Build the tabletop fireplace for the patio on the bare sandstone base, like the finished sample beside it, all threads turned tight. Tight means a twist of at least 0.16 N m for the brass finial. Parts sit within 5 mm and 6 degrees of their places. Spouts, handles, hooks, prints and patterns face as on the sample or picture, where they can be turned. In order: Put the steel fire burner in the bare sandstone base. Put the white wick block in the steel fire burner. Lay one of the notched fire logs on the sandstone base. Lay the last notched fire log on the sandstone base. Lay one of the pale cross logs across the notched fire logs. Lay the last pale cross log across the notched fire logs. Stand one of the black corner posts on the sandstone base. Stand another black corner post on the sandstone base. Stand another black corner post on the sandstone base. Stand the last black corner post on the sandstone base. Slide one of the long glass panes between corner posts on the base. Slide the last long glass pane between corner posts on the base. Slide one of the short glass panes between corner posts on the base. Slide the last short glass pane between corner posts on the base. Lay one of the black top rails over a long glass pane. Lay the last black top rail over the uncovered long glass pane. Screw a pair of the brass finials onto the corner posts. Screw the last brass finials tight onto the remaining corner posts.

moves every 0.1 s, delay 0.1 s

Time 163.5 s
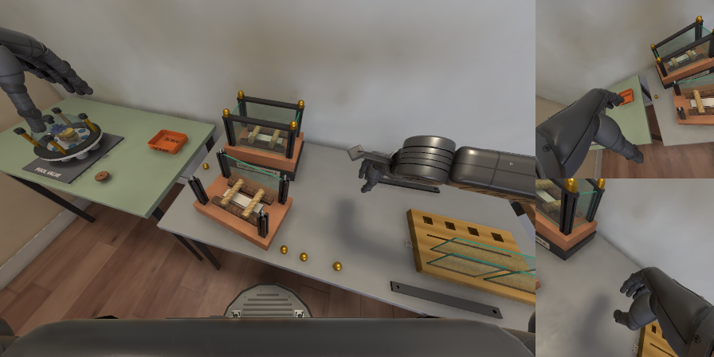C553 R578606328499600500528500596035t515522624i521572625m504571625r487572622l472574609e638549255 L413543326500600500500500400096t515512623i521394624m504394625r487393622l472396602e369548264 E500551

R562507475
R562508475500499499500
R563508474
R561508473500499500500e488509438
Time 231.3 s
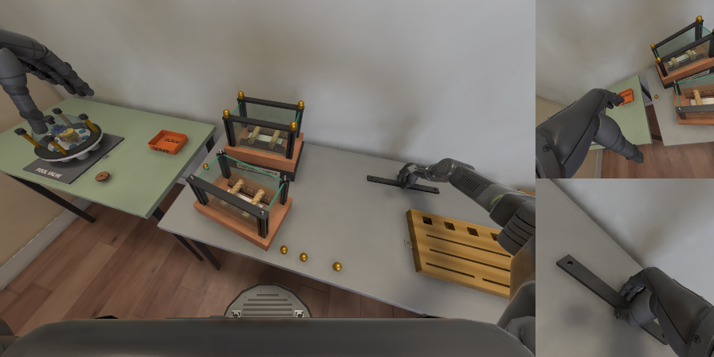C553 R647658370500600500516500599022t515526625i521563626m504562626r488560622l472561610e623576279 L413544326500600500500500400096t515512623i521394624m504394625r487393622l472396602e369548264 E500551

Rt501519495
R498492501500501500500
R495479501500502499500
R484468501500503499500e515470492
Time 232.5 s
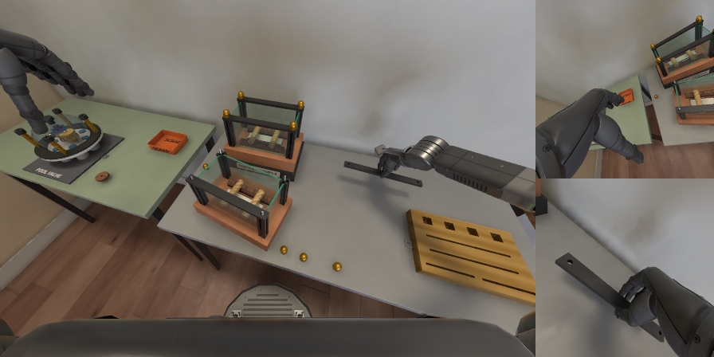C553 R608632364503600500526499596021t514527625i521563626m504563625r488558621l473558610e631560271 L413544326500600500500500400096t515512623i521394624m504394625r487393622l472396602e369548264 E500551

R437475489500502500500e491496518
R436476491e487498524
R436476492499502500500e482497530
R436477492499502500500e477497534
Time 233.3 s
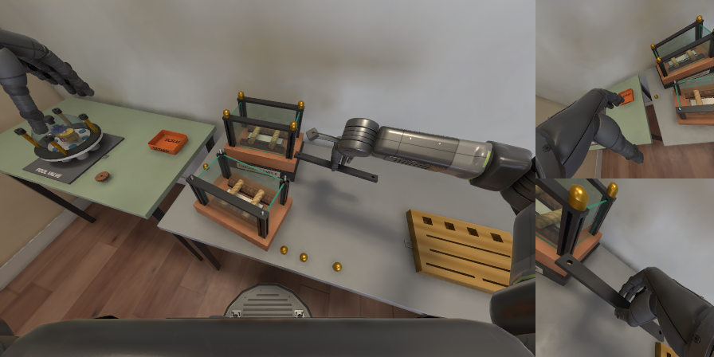C553 R553613357504600500533498595021t514527625i521563626m504563625r488559621l473558610e613557296 L413544326500600500500500400096t515512623i521394624m504394625r487393622l472396602e369548263 E500551

R436480495500502499500
R436480496500502500500e447492534
R436480496499502500500
R436481496500503500500
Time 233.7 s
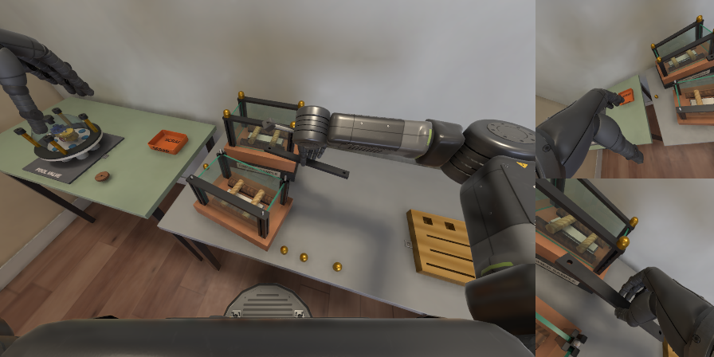C553 R526605356505600500536498593021t514527625i521563626m504563625r488559621l473558610e592555311 L413544326500600500500500400096t515512623i521394624m504394625r487393622l472396602e370548263 E500551

R436483496500503500500
R437485497500502500500t503517495i499487495e437494515
R441489498500502499500e439492509
R450496499501502500500e445488505
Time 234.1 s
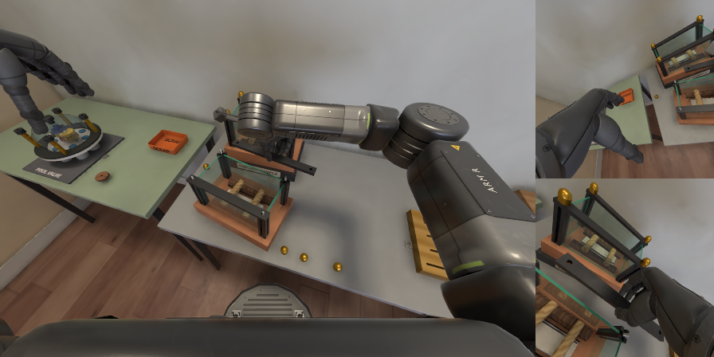C553 R500600355506600499539498592021t515527625i521563626m504563625r488558621l473558610e566553317 L413544326500600500500500400096t515512623i521394624m504394625r487393622l472396602e370548263 E500551

R464506501e459490502 Le499501501
R479511502500501500500e473499500
R491505502e487501499
R499502500e496501499
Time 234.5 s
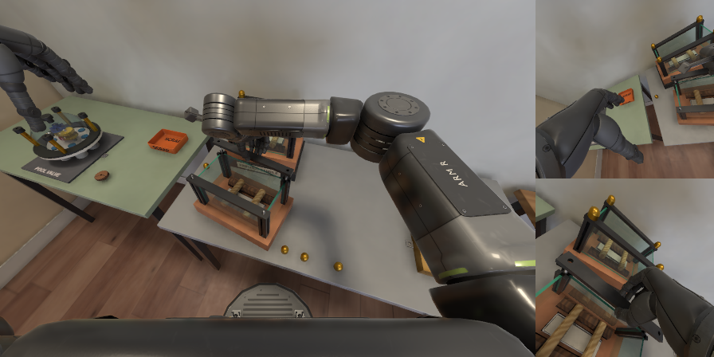C553 R489602356506600499541498591021t515527625i521563626m504563625r488558621l473558610e554551317 L414543326500600500500500400096t515512623i521394624m504394625r487393622l472396602e371547264 E500551

Le499500498
hold
hold
hold
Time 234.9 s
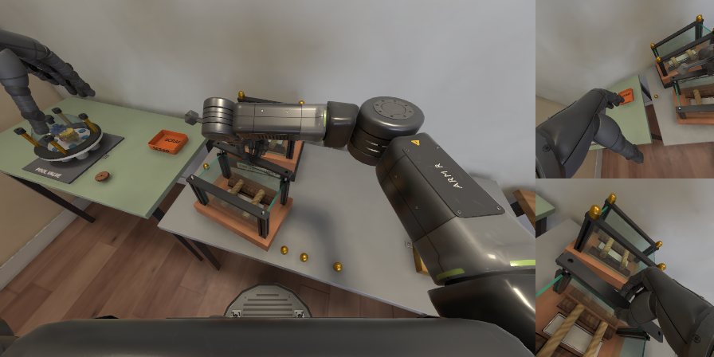C553 R489603356506600499541498591021t515527625i521563626m504563625r488558621l473558610e554552317 L413544326500600500500500400096t515512623i521394624m504394625r487393622l472396602e370548263 E500551

hold
hold
R503499498
hold
hold
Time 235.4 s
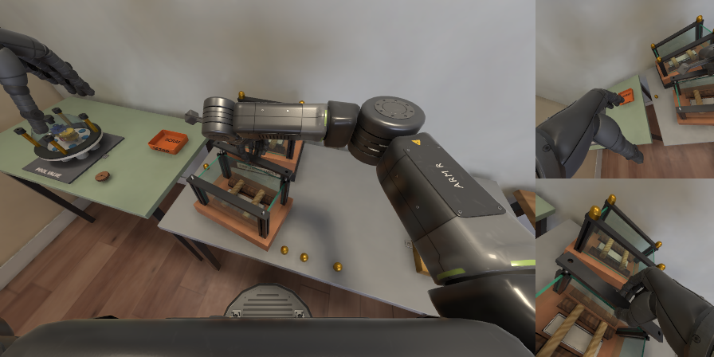C553 R489603356506600499541498591021t515527625i521563626m504563625r488558621l473558610e554552318 L413544326500600500500500400096t515512623i521394624m504394625r487393622l472396602e370548263 E500551

hold
Rt501517496i499487496m501497499
R501500499500501498500
R501502499500501497500
R501504499
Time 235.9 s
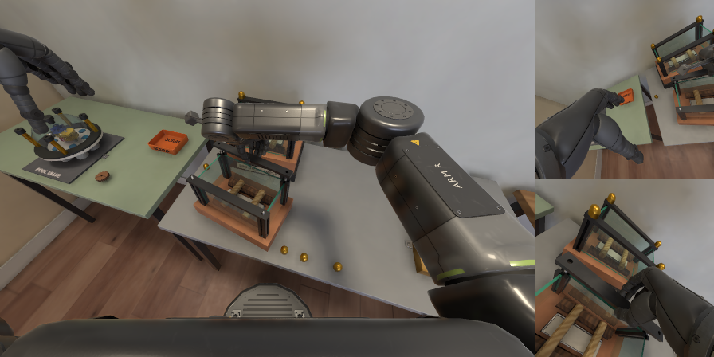C553 R489604356507600499541498591021t515527625i521563626m504563625r488558621l473558610e554552317 L413544326500600500500500400096t515512623i521394624m504394625r487393622l472396602e370548263 E500551

R501504499
R501503499
R501501499
R501501499
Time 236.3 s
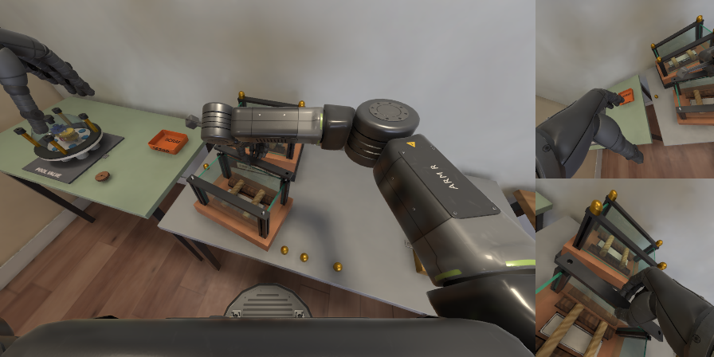C553 R489606356508600499541497591021t515527625i521563626m505563625r488558621l473558610e553553317 L413544326500600500500500400096t515512623i521394624m504394625r487393622l472396602e370548263 E500551

R501502499
R501504499
R501504499
R501504499
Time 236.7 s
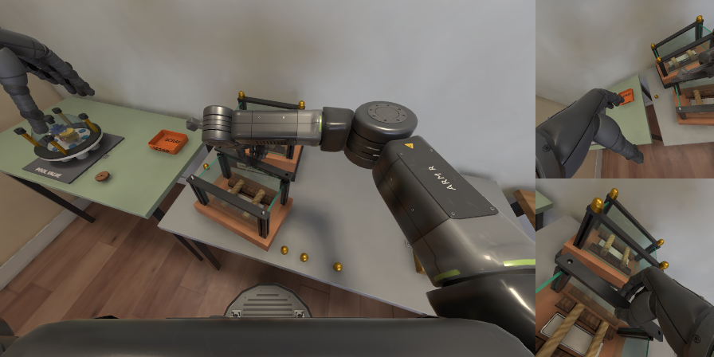C553 R489607356508600499541497591021t515527625i521563626m505563625r488558621l473558610e553554317 L413544326500600500500500400096t515512623i521394624m504394625r487393622l472396602e370548263 E500551

R501504499
R501504499
R501503499
R501503499
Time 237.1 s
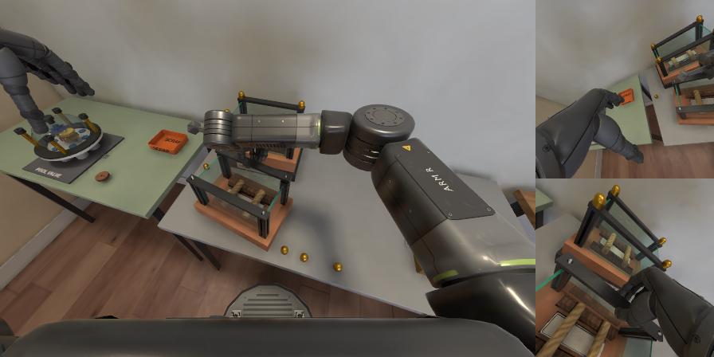C553 R489610356508600499541497591021t515527625i521563626m505563625r488558621l473558610e553555317 L413544326500600500500500400096t515512623i521394624m504394625r487393622l472396602e370548263 E500551

R501503499
R501502499
hold
hold
Rt501509498i500493498m500498499 Lt500495501i500505501m500506500r500506500l500504502
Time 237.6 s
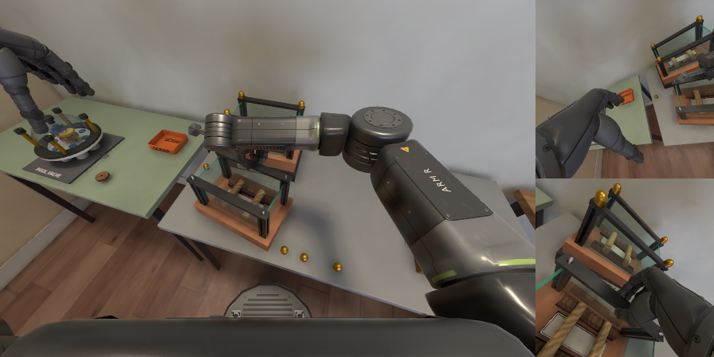C553 R489611356508600499541497591021t515526625i521563626m505563625r488558621l473558610e552556317 L413544326500600500500500400096t515512623i521394624m504394625r487393622l472396602e370548264 E500551

Rt499500500i500499500m500499500 Lt500489501i500511501m500511500r500511500l500508504
Rt500499500i500501500m500501500r500501500l500501500 Lt500489501i500512501m500512500r500512500l500508504
Rt500499500i500502500m500502500r500502500l500502500 Lt500488500i500512500m500512500r500512500
R501497499t500499500i500502500m500503500r500504500l500503500 Lt500488500i500511500m500512500r500512500l501506503
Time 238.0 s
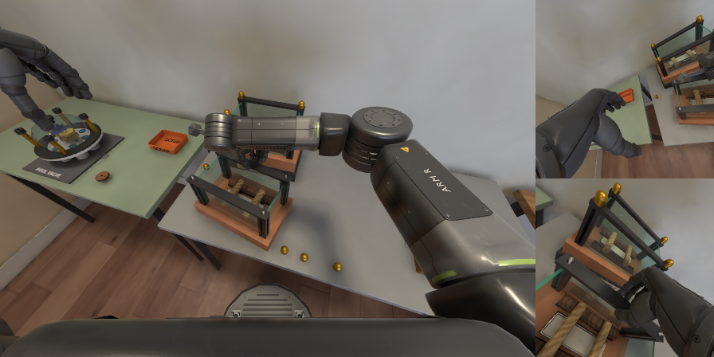C553 R489611356508600499541497591025t514524625i521564626m504564625r488559621l473559610e552556317 L413544326500600500500500400078t515500624i521408626m504407625r488406622l472404606e370548264 E500551

R502495499t500498500i500503500m500503500r500504500l500504500e499495500 Lt500488500i500511500m500512500r500512500l501510503
R502492499t500494499i500508499m500508500r500511500l500511500e499493500 Lt500493500i500502500m500502500r500506500
R501491499t501490499i500513499m500513500r500512501l500515500e499494500 L503500498t501480498i500509499m500505499r500504500l500508501
R501488498t501490499i500514499m500514500r500516501l500514500e497494501 L513506497500503501500t500498500i500502500m500503500r500502500
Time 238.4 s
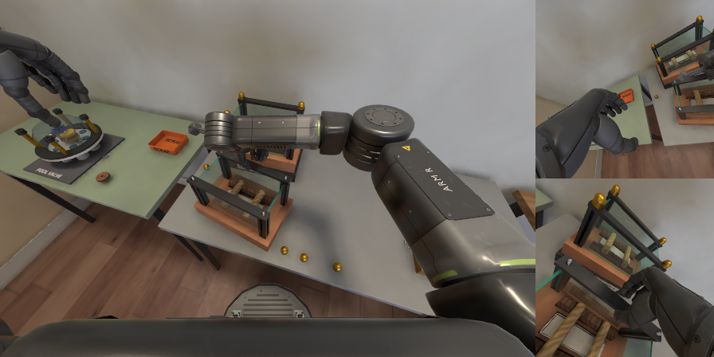C553 R489610356508600499541497591038t514519625i521572625m504572625r488569621l473569610e553555317 L414545326500600500500500400056t515486624i521417625m504415625r488417622l473414609e370548263 E500551

R503484498i500509500r500512501l500513499 L525513496501507501500t500489499i500508500m500506500
R513481495499495500500r500508500l500509499 L541519496501509501500t499507500i500499500m500501500
R525481491499490501500 L553523496502510501500t500505500
R538486486499483501500l500503500 L562525496502510502500i500497500m500499500
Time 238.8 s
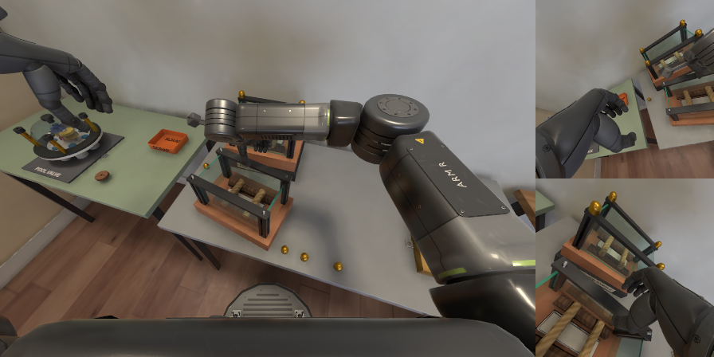C553 R492603355509600499537498593054t515513624i521581625m504581625r488581622l473582609e556551318 L426550325499600501490501400047t515482624i521422625m504420625r488418622l473416609e372549266 E500551

R548490482498477502500e567490492 L565527496501511502500
R552494480498474502500 L565526495501511501500
R553497478498472502500 L564526493501510501500
R551502474498472501500 L563526490501510502500
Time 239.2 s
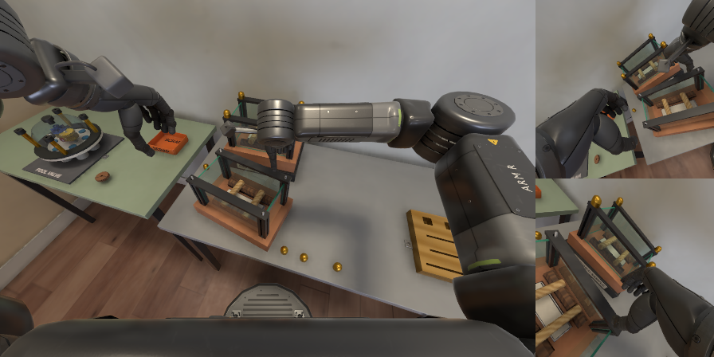C553 R511600348506600500505500600054t515512624i521581625m504581625r488581622l473584609e582548314 L451562323497600503475503403053t515487624i521419625m504419625r488418622l473416609e378553281 E500551

R550506470498472501500 L563525488501510502500e536497541
R548512466498472501500 L563525485501510501500e540493538
R546517462498472502500 L562523482501510501500e544490536
R543522459499473502500 L562522477501510501500e552490536
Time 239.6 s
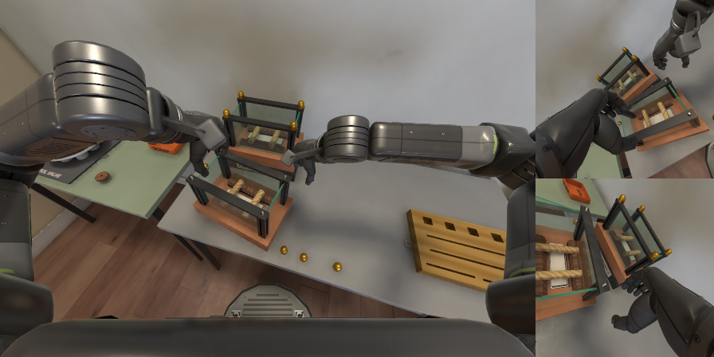C553 R533605333504600500460502592054t515512624i521581625m504581625r488581622l473584609e618552292 L480574318494600505460503408053t515487624i521419625m504419625r488418622l473416609e398552302 E500551

R540526457499475501500 L561522475501509501500e556486533
R535529455499477501500 L556528474501509502500e557491528
R531531454499478501500 L550535474501510502500e556502522
R528533454499479501500 L541545476501510501500
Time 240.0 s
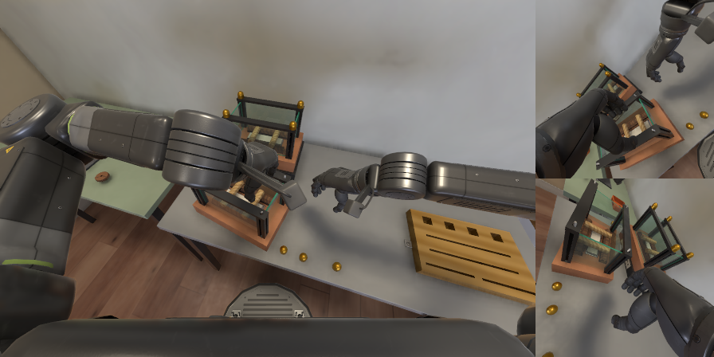C553 R547617315502600500432502573054t515512624i521581625m504581625r488581622l473584609e634555266 L503586308492599508448502415053t515487624i521419625m504419625r488418622l473416609e421549314 E500551

R525534454499479501500 L532554481501509501500
R522536455500479501500 L522560486501509501500
R520538456500479501500 L516565489500509501500
R515538461500480501500 L511567492500508501500
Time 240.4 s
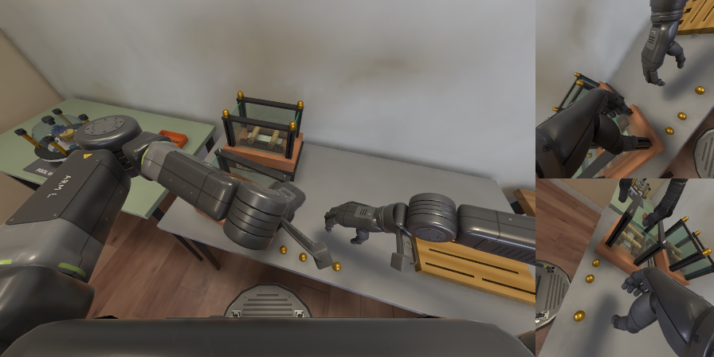C553 R556630299501600500415501553054t515512624i521581625m504581625r488581622l473584609e638555250 L513607302491599510438502421053t515487624i521419625m504419625r488418622l473416609e432559316 E500551

R509536467500482500500 L507567494500508501500
R500532478500486500500 L503563496501507501500
R493526488500490500500 L500557498501506501500
R493515495 L499548499500505501500e498523491
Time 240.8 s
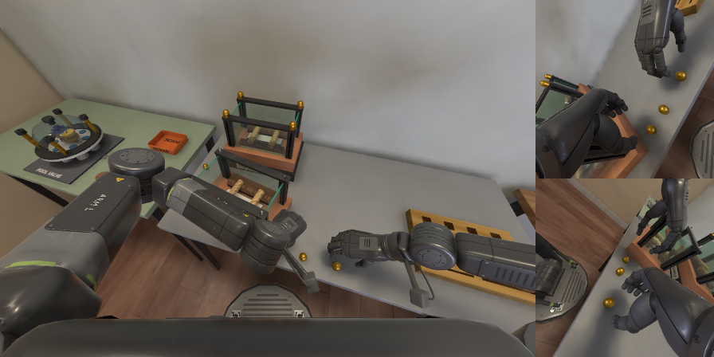C553 R559646287500600501405500531054t515512624i521581625m504581625r488581622l473584609e638557247 L517637299490599511429501429053t515487624i521419625m504419625r488418622l473416609e433579312 E500551

R496504498499498500500 L498536500500504501500e499514494
R499499500 L498520500
hold
L499500500
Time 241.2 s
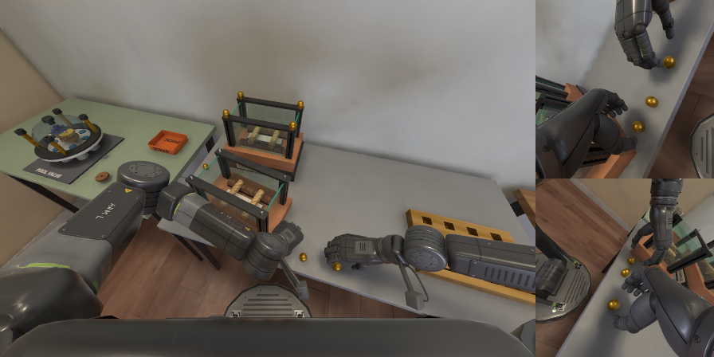C553 R558647286500600500404500529054t515512624i521581625m504581625r488581622l473584609e638558248 L517647299489599512427500432053t515487624i521419625m504419625r488418622l473416609e433583310 E500551

hold
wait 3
R497500501 L499498501
R497500502 L498498501
hold
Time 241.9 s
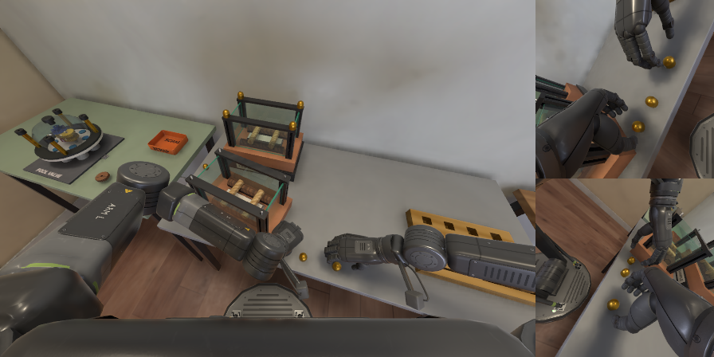C553 R558647286500600500404500529054t515512624i521581625m504581625r488581622l473584609e638558249 L516647299489599512427500432053t515487624i521419625m504419625r488418622l473416609e433583310 E500551

hold
hold
R499506499t500504500i500497500m500497500r500497500l500496500 L499506500t500496500i500503500m500503500r500503500l500503500
R498513499t500506500i500495500m500495500r500495500l500495500 L499514500t500495500i500505500m500505500r500505500l500505500
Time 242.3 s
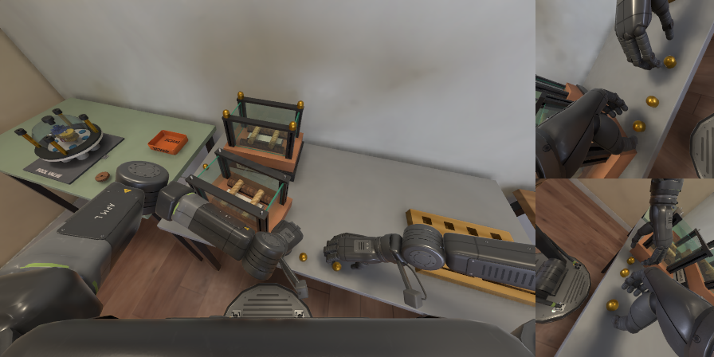C553 R557647287500600500404500529054t515512624i521581625m504581625r488581622l473584609e638558249 L516647299489599512427500432053t515487624i521419625m504419625r488418622l473416609e432583310 E500551

R498518499i500495500r500495500l500495500 L498520500t500495500i500505500r500505500
R499519500t500504500i500495500m500495500r500495500l500495500 L499520500t500496500i500505500m500505500r500505500l500505500
R499516500t500504500i500495500m500495500r500495500l500495500e497505511 L499517501t500497500i500505500m500505500r500505500l500505500
R499512500i500495500m500495500r500495500l500495500 L499513500t500497500i500505500r500505500l500505500
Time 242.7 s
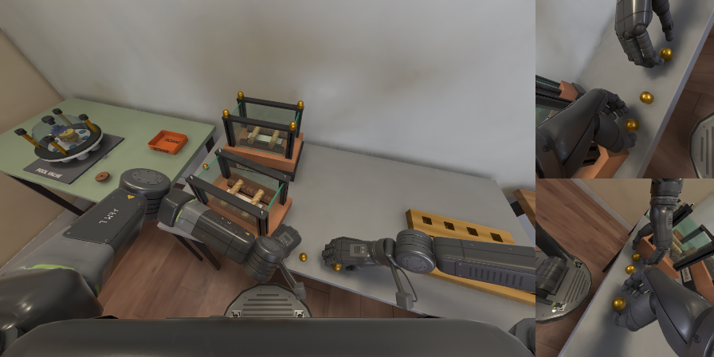C553 R557656286500600499404500529041t515519624i521574625m504574625r488574622l473576609e637562254 L516656300489599512427500432040t515481624i521426625m504426625r488425622l473424609e432588308 E500551

R499506500t500504500i500495500m500495500r500495500l500495500 L499507500t500497500i500505500m500505500r500505500l500505500
Rt500504500i500495500m499495500r500495500l500495500 Lt500497500i500505500m500505500r500505500l500505500
R499499500i500495500m499495500r500495500l500495500 Lt499496500i500505500r500505500l500505500
Rt500504500i500495500m500495500r500495500l500495500 Li500505500m500505500r500505500l500505500
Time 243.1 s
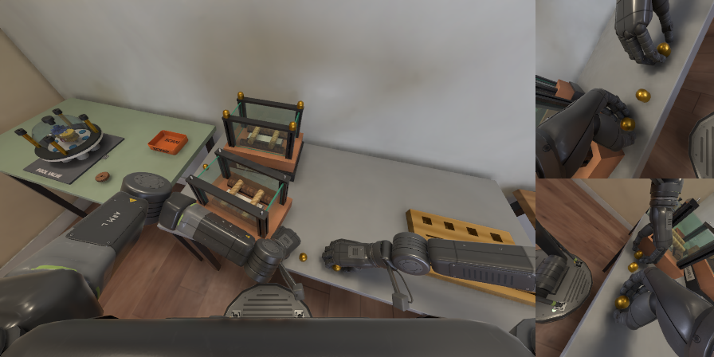C553 R557658286500600500404500529031t515523624i521569625m504569625r488569622l472571609e636562255 L516658300489599512427500432032t516478624i521432625m504431625r488431622l472429609e432589307 E500551

Rt500504500i500495500m500495500r500495500l500495500 Lt500496500i500505500m500505500r500505500l500505500
Rt500504500i500495500m500495500r500495500l500495500 Lt500496500i500505500r500505500l500505500
Rt499504500i500495500m500495500r500495500l500495500 Lt500496500i500505500m500505500r500505500l500505500
Rt499504500i500495500m500494500r500495500l500495500 Lt500496500i500506500m500505500r500505500l500505500
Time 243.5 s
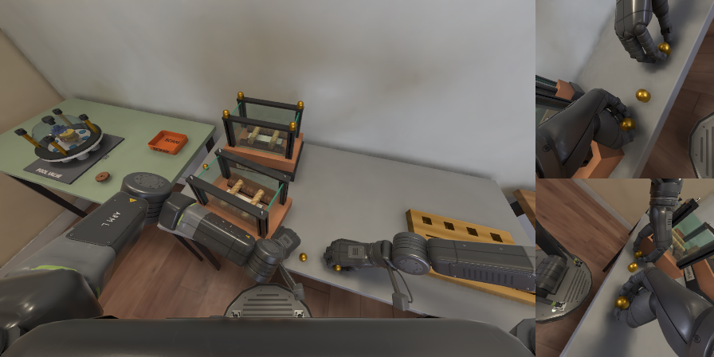C553 R557658286500600500404500529021t515526624i521563626m504563626r488562622l472564609e636562255 L516658300489599512427500432022t515474624i521438626m504437625r488438622l472436609e432589307 E500551

Rt500503499i500498499m500499499r500495500l500495500 Lt500501500i500501500m500502500r500505500l500505500
Rt501509498i500497499m500499499 Lt501494499i500503499r500504500l500504500
Rt501515496i500495498m500498498 Lt501488497i500504498m500501499
Ri500494498m500496498 Lt501483495i500507497m500502498
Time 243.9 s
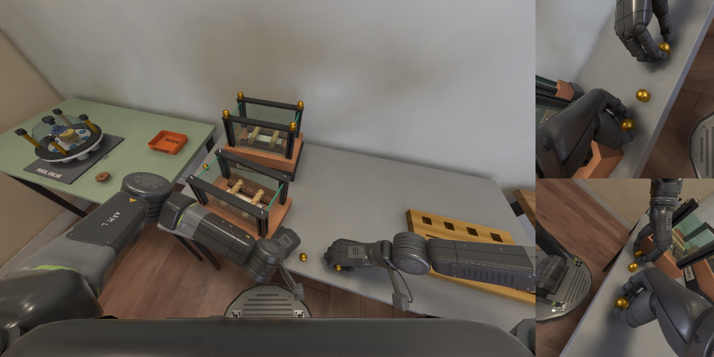C553 R557658286500600500404500529019t515528624i521562626m504563626r488557622l472559609e636562255 L516658300489599512427500432020t515473624i521439626m504438626r488443622l472441609e432589307 E500551

Rt501514497i499491498m501494498r500499500l500499500 Lt501486496m500503498
Rm501493498 L502491499500498499500t501486497i499509497m500506498r500502500l500502500e505496503
Rr500499500l500499500 L506477499500495499500t501488497i499510497e510493506
Rt501513496i500491497 L509461498500490498500e516493506
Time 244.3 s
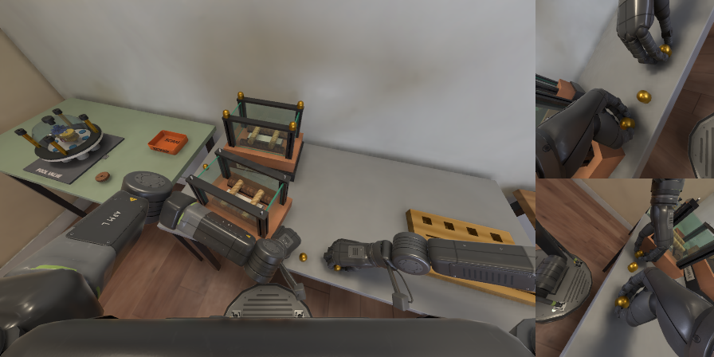C553 R557657286500600500404500529018t516529624i521561626m504563626r488556622l472558609e637562255 L517655299490599511428501430018t515471624i521439625m504437625r488444622l472442609e433589307 E500551

L510451495500483498500t501487497e522496505
L507445492500478497500e528499503
Rt501511497i499494498 L503446491500476497500e530501502
Rt500509498i499495498m500495498 L498450491500475497500e530500501
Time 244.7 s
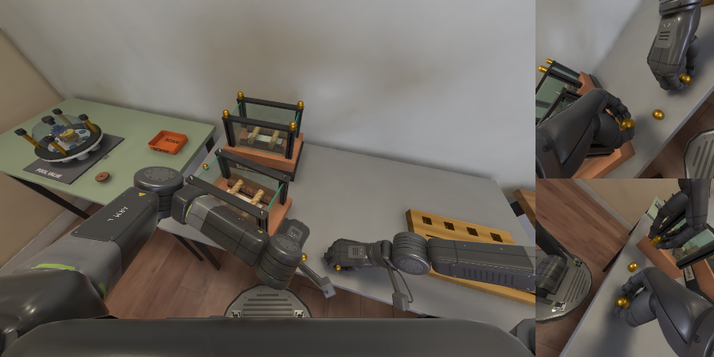C553 R557657286500600500404500529017t516529624i522561626m504562626r488556622l472558609e636562255 L520635297491599509448503415018t515471624i521440625m504438625r488445622l472443609e440587310 E500551

L495452490499476497500e534475510
L492456492499476497500e535436522
L487459497499476498500e529415522
L482463502499475499500e517422513
